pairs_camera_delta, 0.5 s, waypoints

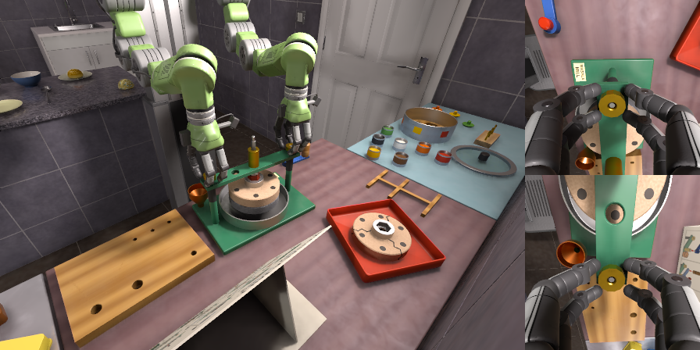R -133 0 671, -1 80 60, 61 48 -63, 25, tips 19 -21 146, 18 21 147, -18 21 147, -18 -21 146. L 84 -86 792, -2 80 59, 53 51 -68, 26, tips 19 21 146, 18 -21 147, -18 -21 146, -18 21 147. Base. Camera 590, 1 -80 -59

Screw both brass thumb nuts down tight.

R: position x=+0 y=+0 z=+0 rotation rx=+0.8 ry=-51.2 rz=-38.0 thumb thumb_x=+0 thumb_y=-1 thumb_z=+1 index index_x=+0 index_y=+0 index_z=+0 middle middle_x=+0 middle_y=+0 middle_z=+0 ring ring_x=+0 ring_y=+0 ring_z=+1 | L: position x=+0 y=+0 z=+0 rotation rx=+0.8 ry=-51.1 rz=-37.9 grip=+1 thumb thumb_x=+0 thumb_y=+0 thumb_z=+0 index index_x=+0 index_y=+0 index_z=+0 middle middle_x=+0 middle_y=+0 middle_z=+0 ring ring_x=+0 ring_y=+0 ring_z=+0 | base forward=+0 left=+0 turn_left=+0.0
